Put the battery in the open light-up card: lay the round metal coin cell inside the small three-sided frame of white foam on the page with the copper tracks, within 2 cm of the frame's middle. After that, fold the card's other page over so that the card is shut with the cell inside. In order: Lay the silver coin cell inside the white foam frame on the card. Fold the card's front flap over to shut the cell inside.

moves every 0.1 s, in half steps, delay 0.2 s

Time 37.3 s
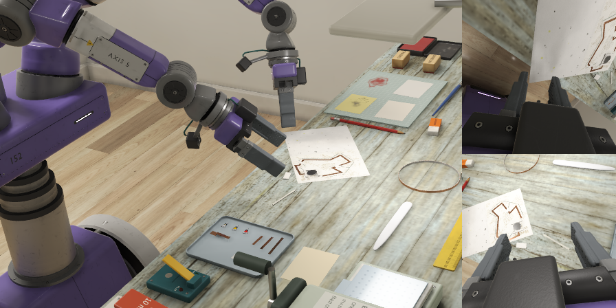C529 R505664542574567496490505401094e399588552 L514679602499588452501452412034e457590660

R410482440502516511500 L496494511469504512500
R410482440502516511500 L496494511471506510500
R412480441502516511500 L498496508480504506500
R410480440502516511500
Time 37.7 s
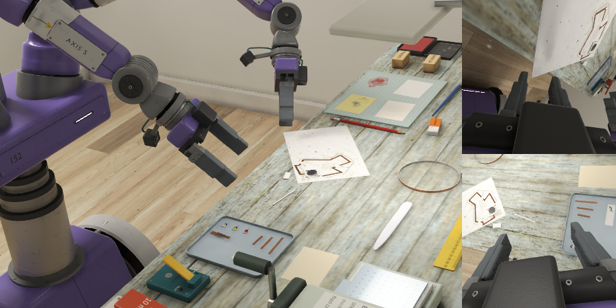C529 R485659529568573488478505403094e388575550 L513678605491574433503433426034e459597672

R410482440502516511500
R412482441502516511500
R412482441500516510500 L500502500
R410480440500516510500e441476490
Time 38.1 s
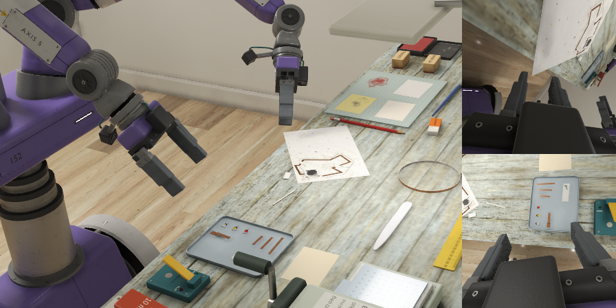C529 R466655516560578481466504406094e375566547 L512678605489570429503429430034e460600675

R410480442502516511500
R410482442502516511500
R412482443502516511500
R419482446502516509500
